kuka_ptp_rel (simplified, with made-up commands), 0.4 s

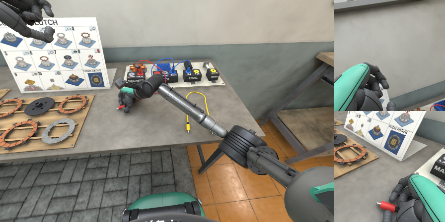R joints 51 9 -51 87 47 -61 35, 515 150 -3, -24 47 -85, 89 46 0, 9, tips 18 30 106, 18 63 108, 7 44 74, -10 40 66, -21 39 59. L joints 35 38 12 128 57 -69 28, 525 228 310, 55 -51 -66, -78 -2 -63, 14, tips 17 -26 106, 17 -67 108, 7 -43 74, -10 -40 66, -21 -39 59. Torso joints 222. Base. Head -6 42. Camera 147 -9 406, 63 -8 -77, -10 -99 2

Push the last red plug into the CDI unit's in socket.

R: PTP_REL {A1 -0.02, A2 0.03, A3 0.01, A4 0.06, A5 -0.01, A6 -0.01, A7 0.02}
R: GRIP(4.8)
R: SET_thumb({thumb_x -0.4, thumb_y -2.5, thumb_z 0.0})
R: SET_index({index_x 0.8, index_y -6.5, index_z -0.1})
L: GRIP(14.4)
